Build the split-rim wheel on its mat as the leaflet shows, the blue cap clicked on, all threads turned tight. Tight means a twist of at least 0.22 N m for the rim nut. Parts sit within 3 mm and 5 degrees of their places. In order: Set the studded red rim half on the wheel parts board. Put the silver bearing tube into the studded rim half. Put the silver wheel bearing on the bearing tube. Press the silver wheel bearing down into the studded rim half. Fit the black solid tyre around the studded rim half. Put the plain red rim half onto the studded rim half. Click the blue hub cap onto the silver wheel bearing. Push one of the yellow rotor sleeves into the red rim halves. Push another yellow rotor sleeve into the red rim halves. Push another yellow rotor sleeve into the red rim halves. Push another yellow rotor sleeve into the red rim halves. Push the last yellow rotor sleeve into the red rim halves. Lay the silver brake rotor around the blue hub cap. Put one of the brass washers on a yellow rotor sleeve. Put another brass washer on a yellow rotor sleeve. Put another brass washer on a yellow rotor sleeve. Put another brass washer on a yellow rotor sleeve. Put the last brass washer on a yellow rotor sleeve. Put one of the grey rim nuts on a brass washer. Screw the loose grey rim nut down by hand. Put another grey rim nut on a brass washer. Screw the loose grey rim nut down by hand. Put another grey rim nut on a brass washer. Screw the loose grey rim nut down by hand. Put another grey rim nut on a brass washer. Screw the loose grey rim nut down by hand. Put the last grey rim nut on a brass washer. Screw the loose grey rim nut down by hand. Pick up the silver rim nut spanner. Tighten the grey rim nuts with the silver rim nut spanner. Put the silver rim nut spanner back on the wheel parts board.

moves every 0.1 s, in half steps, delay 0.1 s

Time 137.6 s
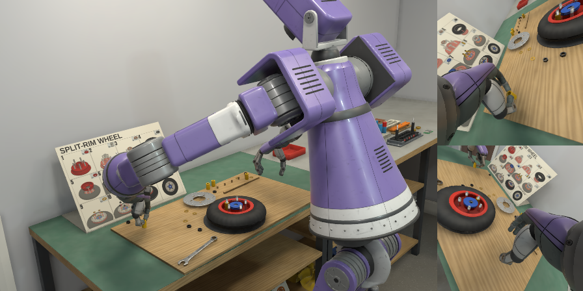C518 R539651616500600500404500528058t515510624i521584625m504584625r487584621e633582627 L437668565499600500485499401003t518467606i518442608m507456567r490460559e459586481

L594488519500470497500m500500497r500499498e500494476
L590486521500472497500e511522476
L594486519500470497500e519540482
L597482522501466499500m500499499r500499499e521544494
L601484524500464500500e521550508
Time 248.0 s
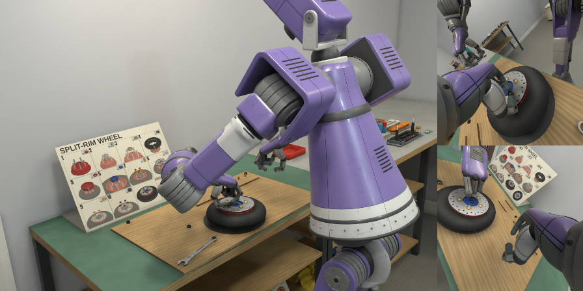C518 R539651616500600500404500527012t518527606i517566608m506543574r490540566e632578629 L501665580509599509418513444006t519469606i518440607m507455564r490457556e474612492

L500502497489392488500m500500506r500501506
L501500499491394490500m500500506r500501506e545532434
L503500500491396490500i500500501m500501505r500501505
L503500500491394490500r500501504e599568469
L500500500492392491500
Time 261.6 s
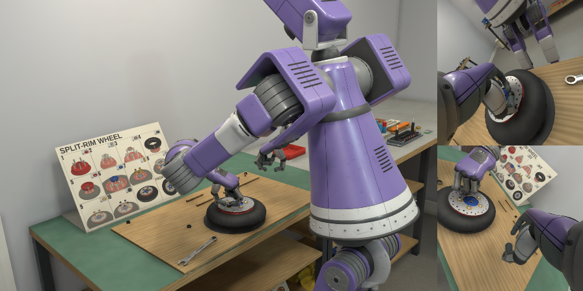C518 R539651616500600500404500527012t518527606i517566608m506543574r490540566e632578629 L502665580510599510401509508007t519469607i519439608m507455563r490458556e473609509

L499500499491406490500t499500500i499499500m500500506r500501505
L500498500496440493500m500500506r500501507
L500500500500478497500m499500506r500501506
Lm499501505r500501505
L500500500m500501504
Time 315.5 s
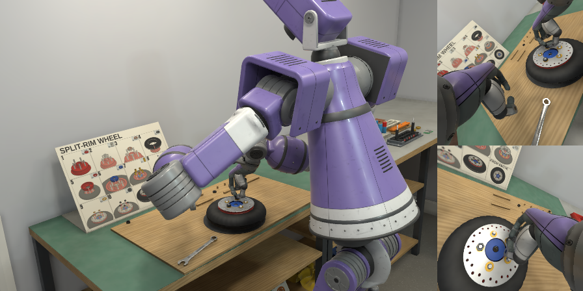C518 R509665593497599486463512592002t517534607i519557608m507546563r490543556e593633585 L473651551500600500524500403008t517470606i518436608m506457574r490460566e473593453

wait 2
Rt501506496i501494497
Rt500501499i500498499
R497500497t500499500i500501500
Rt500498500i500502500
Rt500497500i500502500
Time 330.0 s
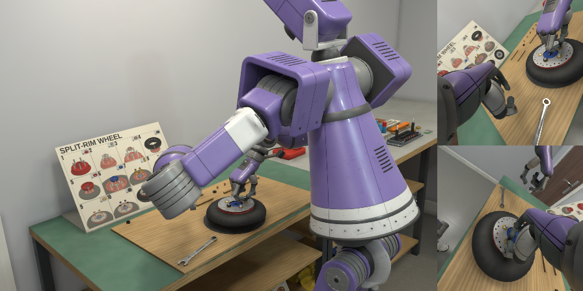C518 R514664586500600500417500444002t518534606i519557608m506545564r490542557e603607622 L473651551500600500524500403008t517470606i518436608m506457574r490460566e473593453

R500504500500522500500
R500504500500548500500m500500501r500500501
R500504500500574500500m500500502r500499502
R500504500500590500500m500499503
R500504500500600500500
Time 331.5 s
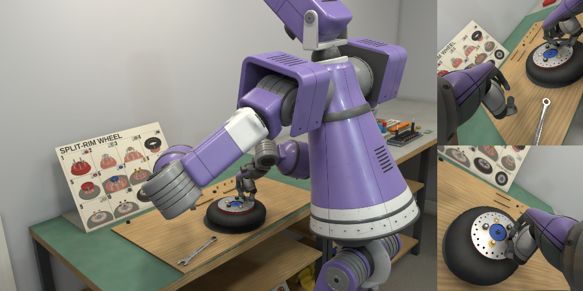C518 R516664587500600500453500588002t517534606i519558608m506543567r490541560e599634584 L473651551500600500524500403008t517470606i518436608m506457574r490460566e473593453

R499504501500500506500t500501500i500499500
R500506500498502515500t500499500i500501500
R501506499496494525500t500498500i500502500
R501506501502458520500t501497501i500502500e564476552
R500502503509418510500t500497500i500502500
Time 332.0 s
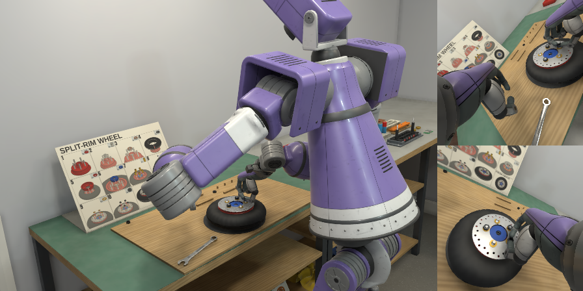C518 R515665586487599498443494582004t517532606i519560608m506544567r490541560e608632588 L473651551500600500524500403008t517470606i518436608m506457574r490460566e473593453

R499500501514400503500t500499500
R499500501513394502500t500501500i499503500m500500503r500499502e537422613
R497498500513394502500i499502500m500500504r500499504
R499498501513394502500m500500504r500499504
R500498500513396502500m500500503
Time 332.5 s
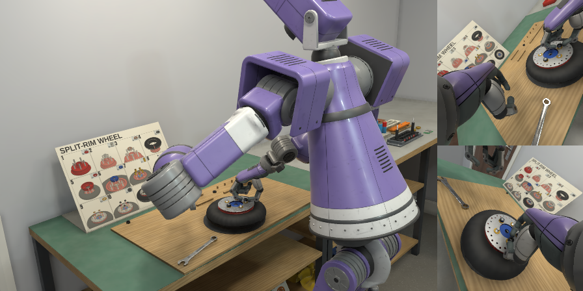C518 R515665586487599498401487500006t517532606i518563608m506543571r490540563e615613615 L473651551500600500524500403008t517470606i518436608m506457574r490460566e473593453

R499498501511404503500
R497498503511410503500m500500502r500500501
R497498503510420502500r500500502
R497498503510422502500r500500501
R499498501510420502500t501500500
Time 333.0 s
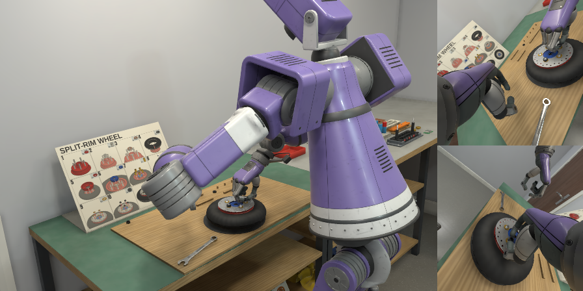C518 R514665586486599499430489429006t517532606i518563608m506543573r490540566e600592631 L473651551500600500524500403008t517470606i518436608m506457574r490460566e473593453

R499498499511416500500
R499498496511408500500
R499498496513400502500
R500500497514396503500e410494485
R500500497515396502500r500500501
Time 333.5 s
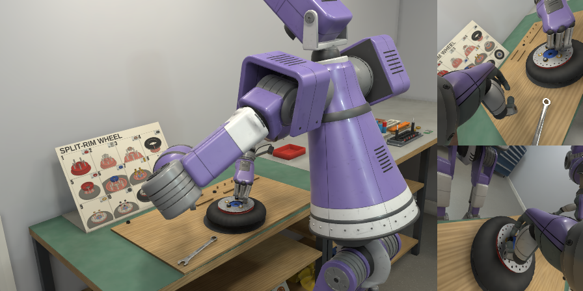C518 R514664586485599498506499400006t518532606i518563608m506543574r490540566e582591629 L473651551500600500524500403008t517470606i518436608m506457574r490460566e473593453

R501500499517394501500
R501500499517394501500e411482468
R501500499515394502500
R500500500515394502500
R501502501518396502500e435476468
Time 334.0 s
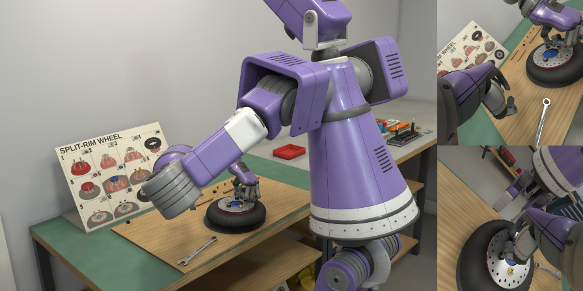C518 R515664585486599497585511449006t518532606i518563608m506543574r490540566e561587621 L473651551500600500524500403008t517470606i518436608m506457574r490460566e473593453

R501500501518394502500
R501500501513416502500
R500500500506460500500
R500500500503490500500
hold
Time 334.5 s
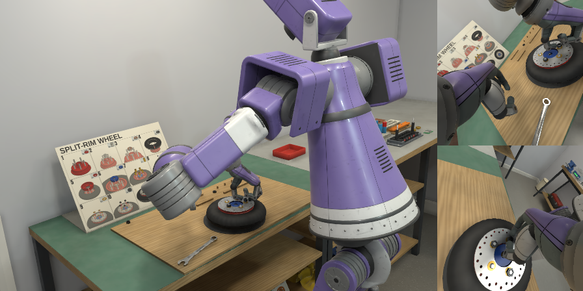C518 R515664585486599497599514504006t518532606i518563608m506543574r490540566e552583617 L473651551500600500524500403008t517470606i518436608m506457574r490460566e473593453

hold
R500502500500504500500t500505500i501494500
R500502500499510501500
R500500500497526500500
R500500500493544498500t500499499i500498498e515506511
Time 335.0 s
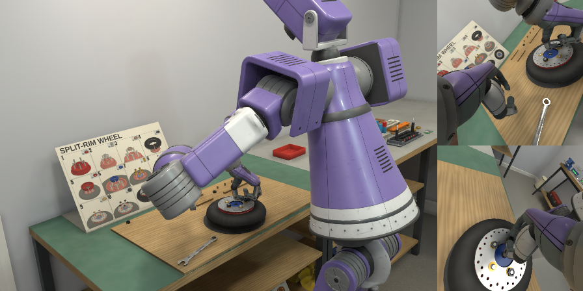C518 R515664585486599498599514495001t518535607i519559609m506543574r490540566e553584617 L473651551500600500524500403008t517470606i518436608m506457574r490460566e473593453

R499500501490570498500t501503497i501495496m500500499r500500498
R497500500487590498500t501507496i501492495m500500497r500500497
R499500501485600498500t501508496e561520531
R499498501485600498500t501508497i502490495m500500497r500500497
R499498501485602498500m500500497r500500497
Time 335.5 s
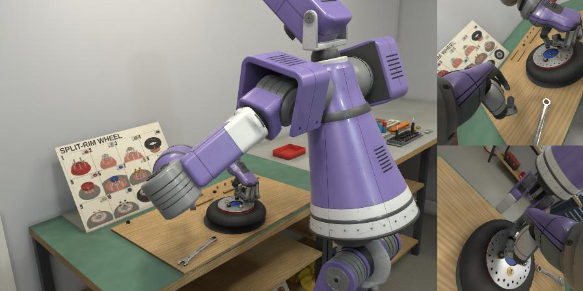C518 R514665585486599498566508425001t518535605i518558609m506543571r490540563e566588624 L473651551500600500524500403008t517470606i518436608m506457574r490460566e473593453

R499500501485604498500t501508497m500500497e585514530
R500500503486602499500i501490494m500500497r500500497
R500500503486602499500
R501500501485602498500m500500497r500501497e588504519
R500500503485602498500
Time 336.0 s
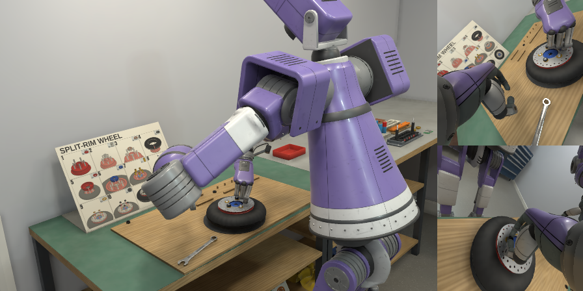C518 R514665586486599499478496403000t517536605i518558609m506543566r490540559e588591630 L473651551500600500524500403008t517470606i518436608m506457574r490460566e473593453

R500500503487596498500
R500500500487588498500i502489493m500501498r500501498e565514497
R500500497486582499500e576554473
R500500497486582499500e581584449
R501500499486588499500m500501499r500501499
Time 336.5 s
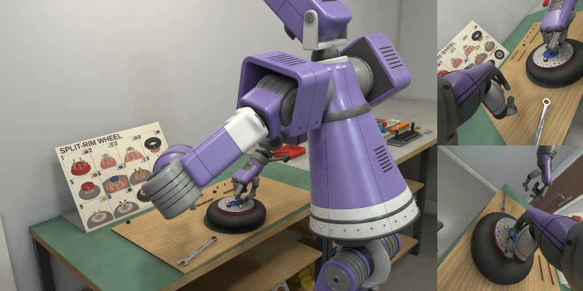C518 R515665586487599498415488449001t517535605i518558609m506544563r490542556e607600626 L473651552500600500524500403008t517470606i518436608m506457574r490460566e473593453

R501500499487596498500
R500500500487600498500
R500500500486604499500
R500500500486606499500
R500500500487606498500
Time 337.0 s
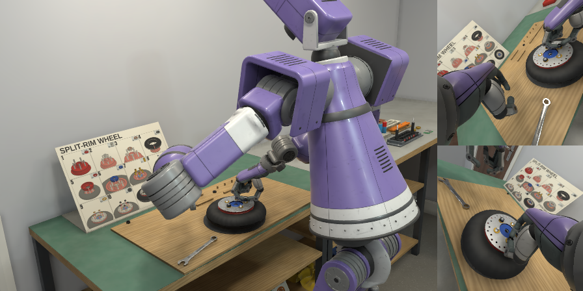C518 R515665586486599497408488538002t517535606i518558609m506545563r490543556e616623602 L473651551500600500524500403008t517470606i518436608m506457574r490460566e473593453

R500500500487604498500
R501500499486606497500e441558380
R501498499489594497500
R500498497493558498500
R500498497499520499500
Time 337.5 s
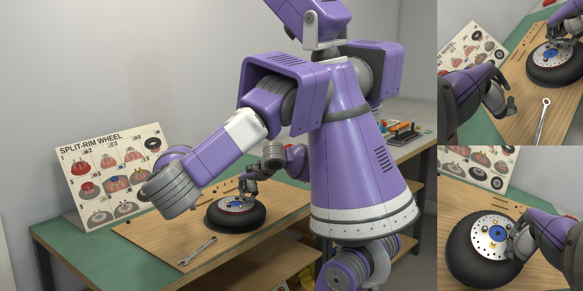C518 R515665586485599498464497593002t517534606i518557609m506545563r490543556e605636576 L473651551500600500524500403008t517470606i518436608m506457574r490460566e473593453

R500498500499504499500
hold
hold
R500498500501496499500t502506497i502493495
R500498500503486500500t500502500i500498499
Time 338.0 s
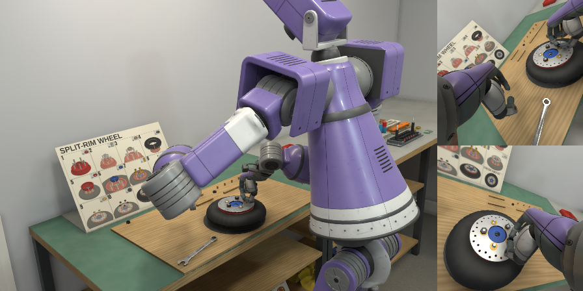C518 R515665586486599497465498594002t517534606i518557609m506545563r490543556e604636575 L473651551500600500524500403008t517470606i518436608m506457574r490460566e473593453

R499498501507452502500t500499500i500501500e536482557
R499500501511416503500t500498500i500501500
R499502501513400502500t500498499i500502499
R500502500513394502500t500497500i500502500e546434621
R499500499514394503500t499497500i499503500
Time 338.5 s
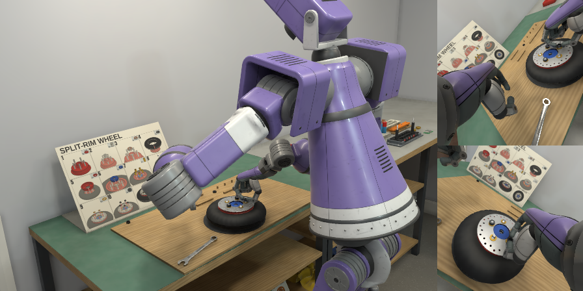C518 R515665586486599498413489549006t518531606i518560609m506545563r490543556e615626598 L473651551500600500524500403008t517470606i518436608m506457574r490460566e473593453

R500500500514394503500
R500500500513392502500t500501500i500503500m500499503r500499503
R500500500511394500500i500501499m500499506r500498506
R499500501511402500500r500498508
R499500501510414502500t500501500m500500506
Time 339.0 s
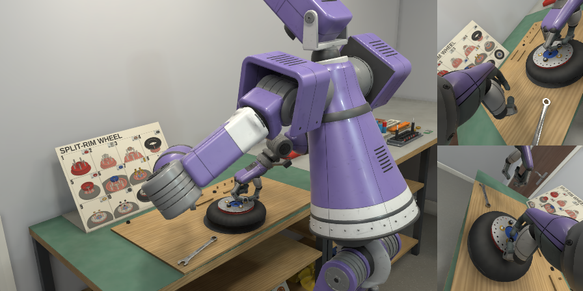C518 R515665586487599498410487458007t517531606i518563608m506544568r490541561e610604624 L473651551500600500524500403008t517470606i518436608m506457574r490460566e473593453

R500500503510414502500m500500506r500499504e429426550
R499500501510416502500m500500502
R497498500511416500500m500500502r500500502
R499498496511406500500m500500502
R500498497513400502500m500500502
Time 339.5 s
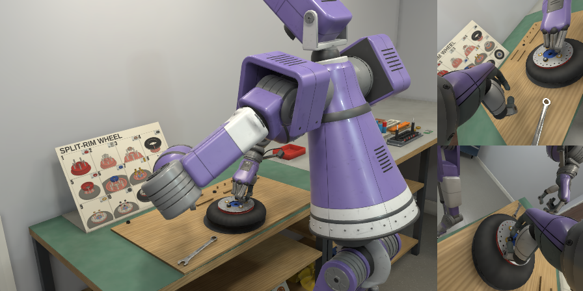C518 R514665586486599499467494406007t517531606i518563608m506544573r490540566e592594630 L473651551500600500524500403008t517470606i518436608m506457574r490460566e473593453

R500498497513394502500e409492486
R500500497515392502500
R500500497515394502500
R501500499517394501500e409482469
R501502499517396501500
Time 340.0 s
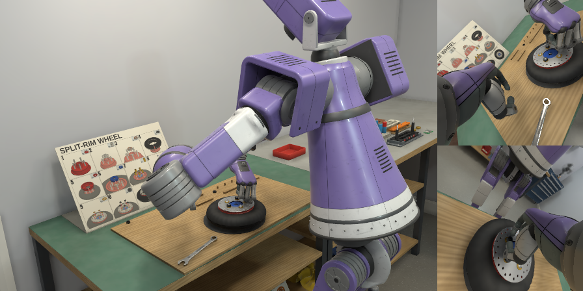C518 R515664585485599497558506419007t517532606i518563608m506544574r490540566e569591624 L473651551500600500524500403008t517470606i518436608m506457574r490460566e473593453

R503502500517396501500
R503502500517396501500e435476471
R501500501515404502500
R500500500510436502500
hold
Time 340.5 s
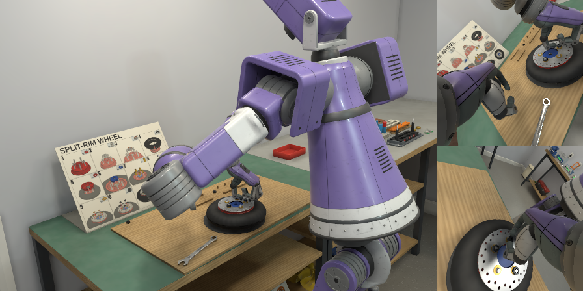C518 R515664585486599497599514490007t517531606i518563608m506544574r490540566e555586618 L473651551500600500524500403008t517470606i518436608m506457574r490460566e473593453

hold
hold
R500500500500504500500t500503500i500497500
R500500500500510500500t500505500i501495500
R500500500497524500500i501495500
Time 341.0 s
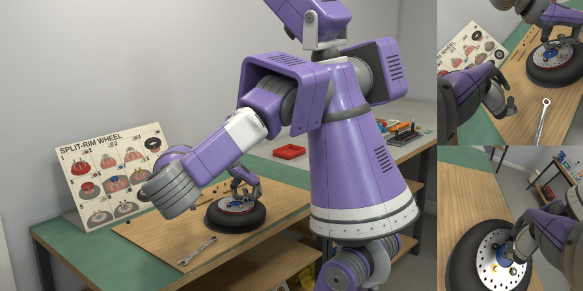C518 R515664585486599498598514488003t517534606i518560608m506544574r490540566e555586618 L473651551500600500524500403008t517470606i518436608m506457574r490460566e473593453

R500500500494544500500i501495500
R499502501490572498500t500499499i500497498e536512518
R497502500485598498500t501503497i501494496m500500498r500500498
R497502503485610498500t502507495i502491494m500500497r500500497
R497500503485610498500t502508496m500500497e582520533
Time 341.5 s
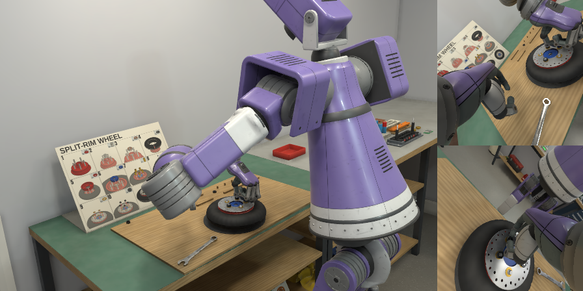C518 R514664585486599498567508426002t517534605i519559608m506544572r490540564e566590623 L473651551500600500524500403008t517470606i518436608m506457574r490460566e473593453

R498500504485610498500t501508497i501490495m500500497r500500497
R500500503483612499500m500500497r500500497e598514529
R501500504483612499500m500500497
R500500503485610498500i502490494m500500497r500500497
R501502501485604498500e583500510
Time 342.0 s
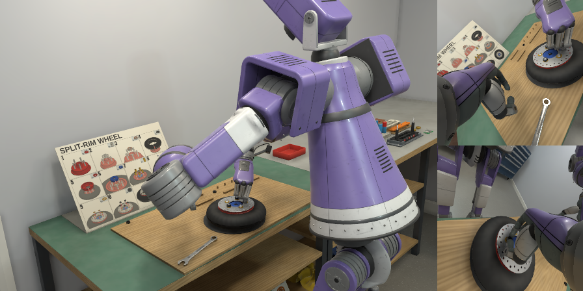C518 R514664586487599499473495404001t518535605i518559609m507544567r490540560e591594630 L473651551500600500524500403008t517470606i518436608m506457574r490460566e473593453

R501502501486594499500m500500497r500501497
R501502499486586499500e568524489
R501502499487584498500m500500497r500501498e573552470
R503502497487584498500
R503502497489590500500
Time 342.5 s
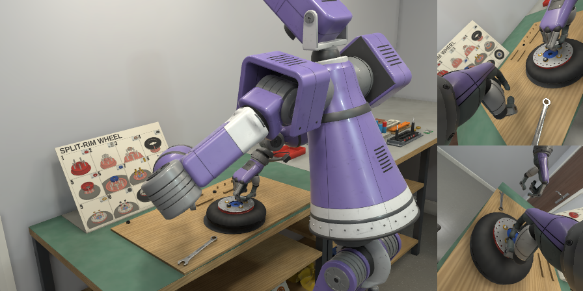C518 R515664586487599497412487455001t518535605i518558609m507544563r490542557e609601625 L473651551500600500524500403008t517470606i518436608m506457574r490460566e473593453

R500504497487598498500m500501499r500501499
R501502499486610499500
R501502499486612499500
R501502499485616498500
R500502497486614497500
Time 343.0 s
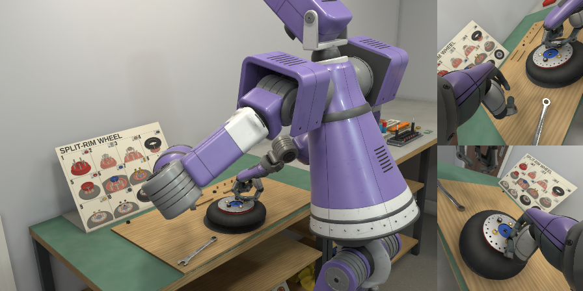C518 R515664587486599496412489547002t517534606i518558608m507545563r490543556e616625600 L473651551500600500524500403008t517470606i518436608m506457574r490460566e473593453

R500502497486614497500e441568372
R500502497486612497500
R500502497490580495500
R499502496497536497500
hold
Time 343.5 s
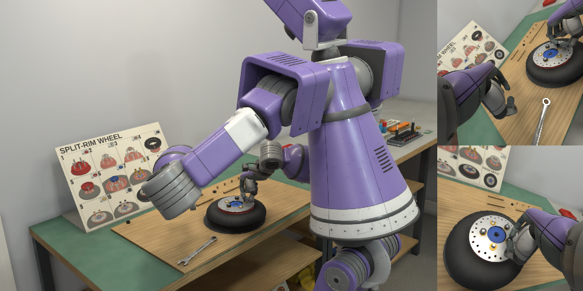C518 R516664586485599498471498596002t517534606i518558608m507545563r490543556e603636575 L473651551500600500524500403008t517470606i518436608m506457574r490460566e473593453

hold
R499502499499494499500t501508497i502492495
R499502499501484499500t501504499i501496498
R497502500507452499500t500499500i500501500e533484554
R496502498511416500500
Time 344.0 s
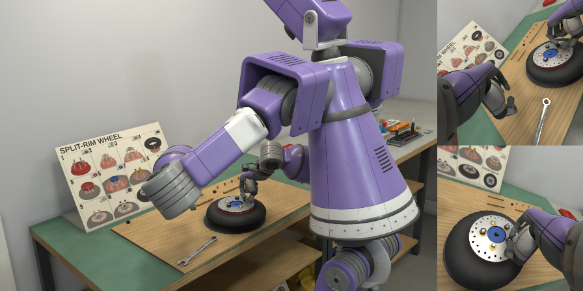C518 R515664586486599498457496590002t518534606i519558608m507545563r490543556e606635579 L473651551500600500524500403008t517470606i518436608m506457574r490460566e473593453

R497502500514398501500t500498500i500502500
R499502501515392502500t500497500i500503500e550436622
R497500500514392503500i499502500
R499500499513394502500
R499500499513394502500t499500500i500502500m500499503r500499503
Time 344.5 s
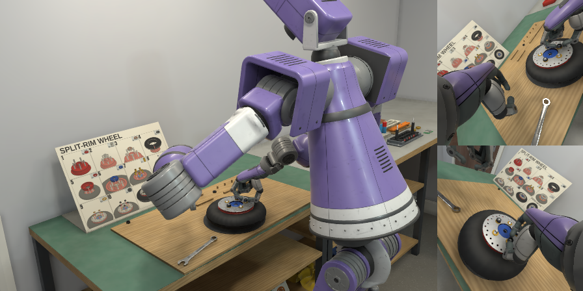C518 R515665586486599498402487517007t518530606i518561608m507545563r490543556e616618608 L473651551500600500524500403008t517470606i518436608m506457574r490460566e473593453

R500500500513396502500t500501500m500499506r500499505
R499498501513402502500i500501500r500499505
R497498503513408502500m500500506r500499506
R499498501510414502500m500500506r500499505e428420555
R499498501510416502500r500499504
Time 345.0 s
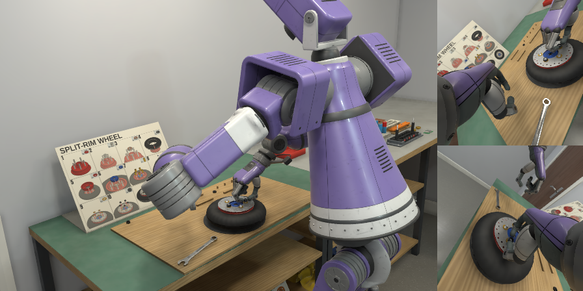C518 R515665586486599498424488437007t518531606i518563608m507544571r490541564e604597629 L473651551500600500524500403008t517470606i518436608m506457574r490460566e473593453

R499498501513416502500
R499498499513408502500m500500501r500500501
R499498496513400502500
R499498496513396502500e410494488
R500500497514394501500
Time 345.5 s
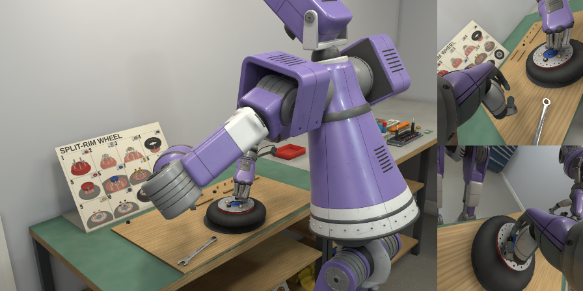C518 R514664586485599498498497400007t518531606i518563608m507544574r490540566e585593629 L473651551500600500524500403008t517470606i518436608m506457574r490460566e473593453

R500500500517396501500
R501500499517396501500e409482472
R501500499517396501500m500500501
R501500499515396502500
R501500499515394502500e430476469
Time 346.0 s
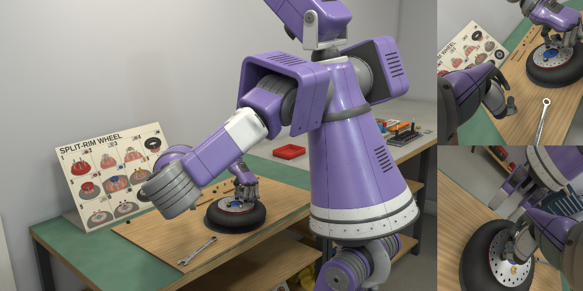C518 R515664585485599497580510440007t518531606i518563608m507543574r490540566e563589622 L473651551500600500524500403008t517470606i518436608m506457574r490460566e473593453

R501500501517398501500
R501500501511432500500
R500500500506474500500
hold
hold
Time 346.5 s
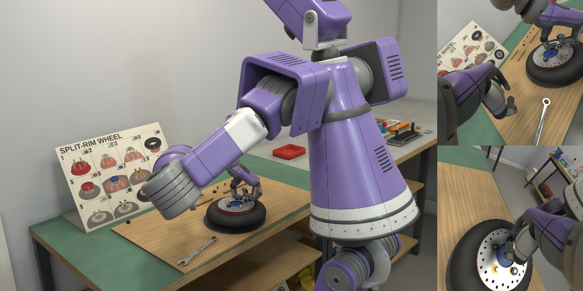C518 R515664585486599498598514486007t518531606i518563608m507543574r490540566e555586618 L473651551500600500524500403008t517470606i518436608m506457574r490460566e473593453

R500502500500504500500t500502500i500498500
R500500500497510500500t500505500i501495500
R500500500496526498500
R500500500494544500500i501495500
R499502501490570498500t500498500i500499499e537512520
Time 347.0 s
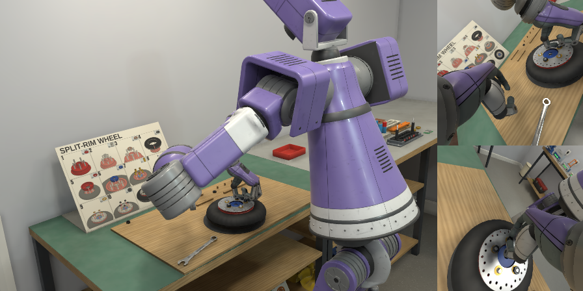C518 R515664585486599498594513468002t517535606i519560609m507543574r490540566e558587619 L473651551500600500524500403008t517470606i518436608m506457574r490460566e473593453

R497502500486594499500t500501498i500496497m500500499r500500499
R499502501485608498500t501505497i501493495m500500497r500500497
R497500503485610498500t501508496i501491495e582518533
R498500504485610498500m500500497r500500497
R500500503485608498500i502490495m500500497r500500497
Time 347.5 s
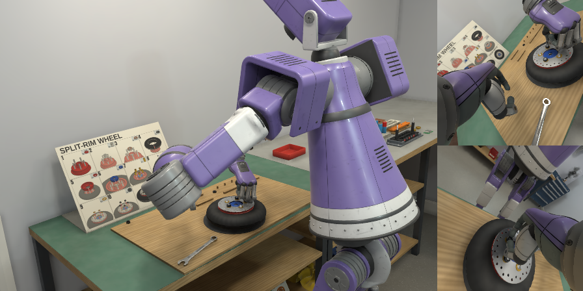C518 R514664585486599499530503405002t518535605i518559608m507544571r490540563e576592627 L473651551500600500524500403008t517470606i518436608m506457574r490460566e473593453

R500500503483612499500t501508497m500500497e598510521
R500502503483608499500m500500497r500500497
R503502503485602498500m500500497
R501502501487592498500m500500497r500501497
R501502499487588498500e573534484
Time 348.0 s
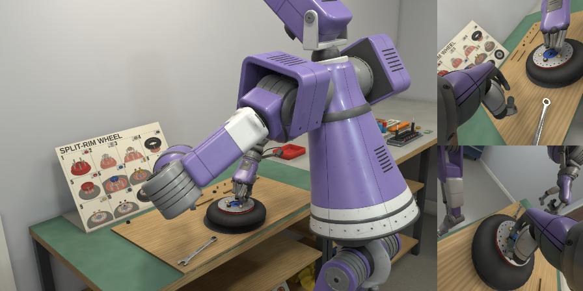C518 R514664586487599499440491420001t518535605i518559608m507544567r490541559e598593630 L473651551500600500524500403008t517470606i518436608m506457574r490460566e473593453

R503502497486586499500m500500497r500501498e584572455
R503502497486588499500
R503504497487596498500m500501498r500501499e567590422
R503504497487602498500
R501502499487608498500
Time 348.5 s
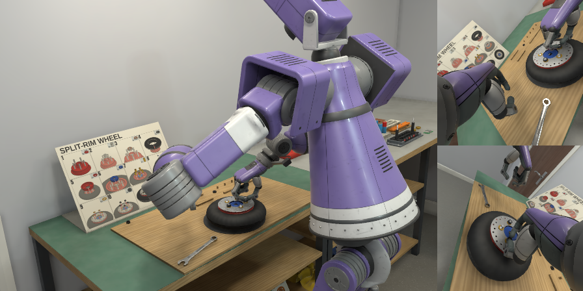C518 R515664587487599497401487492002t517535606i518558608m507544563r490542556e616613614 L473651551500600500524500403008t517470606i518436608m506457574r490460566e473593453

R501502499487612498500
R501502499486612499500
R500502497486614499500e462576364
R500502497486610497500
R500502497486608497500e424542385
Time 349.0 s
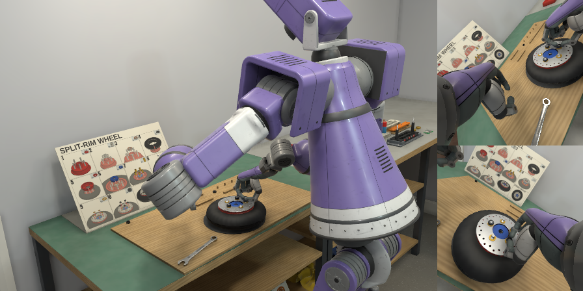C518 R515664587485599497440494580002t517534606i518558608m507545563r490542556e611634582 L473651551500600500524500403008t517470606i518436608m506457574r490460566e473593453

R499502496492572497500
R499502496497530497500
Re492500500
hold
hold
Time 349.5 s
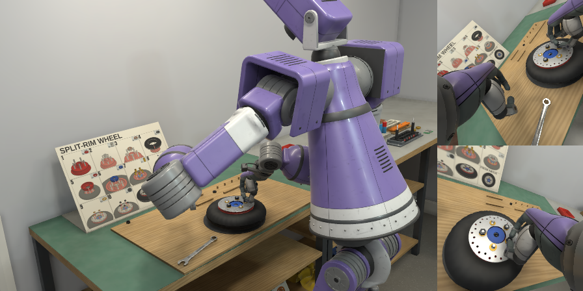C518 R516664586485599498470498595002t517534606i518558608m507545563r490542556e603636573 L473651551500600500524500403008t517470606i518436608m506457574r490460566e473593453

R497502497500494500500t501507496i501493496
R499502499501484499500t500503499i500497499
R497502500506452500500t500499500i500501500
R496502498511416500500t500498500
R497502500515396502500t500497500i500502500e560452618
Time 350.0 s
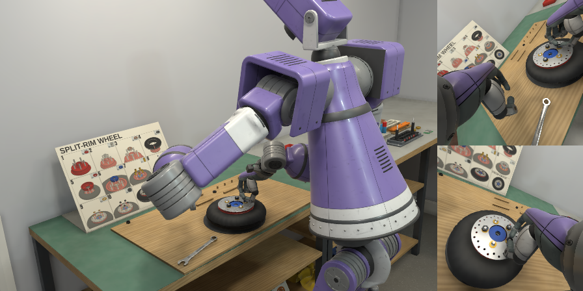C518 R515665586486599498440494580003t517533606i518559608m507545563r490542556e610633583 L473651551500600500524500403008t517470606i518436608m506457574r490460566e473593453

R499500501514396503500t500497500i500503500
R499500501514394503500
R497498500514392503500t500500501
R499498499513392502500t500501500i500501500m500499505r500499504
R500498500513394502500t500501500m500500506r500499505
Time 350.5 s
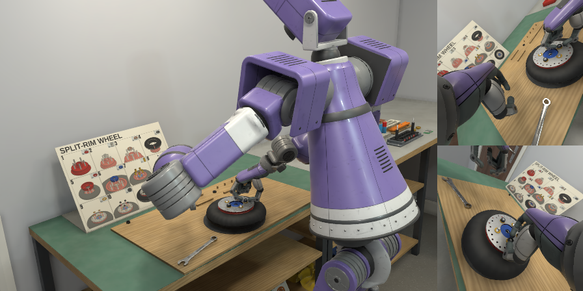C518 R515665586487599498401487496007t517531607i518562608m507544564r490542557e616615613 L473651551500600500524500403008t517470606i518436608m506457574r490460566e473593453

R499498501513404502500m500500506r500499505
R497498503511412503500m500500506r500499505
R497498503510414502500r500499505e430424554
R497498503510414502500m499499504
R499498501513412502500
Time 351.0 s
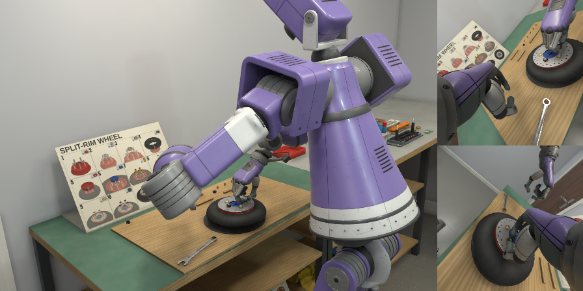C518 R514665586486599498436490424006t518531606i518562608m507544573r490540565e601595629 L473651551500600500524500403008t517470606i518436608m506457574r490460566e473593453

R499498496513402502500m500500501
R499498496513398502500
R499498496513394502500e407490488
R500498497514396501500
R499498499517396501500
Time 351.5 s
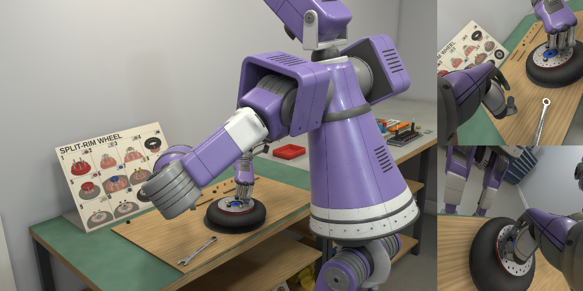C518 R514664585485599497522501402006t518531606i518562608m507543574r490540566e579593627 L473651551500600500524500403008t517470606i518436608m506457574r490460566e473593453

R501500499517394501500e409482472
R501500499515392502500
R501500501515394502500
R501500501518396502500e432474470
R503500500517404501500
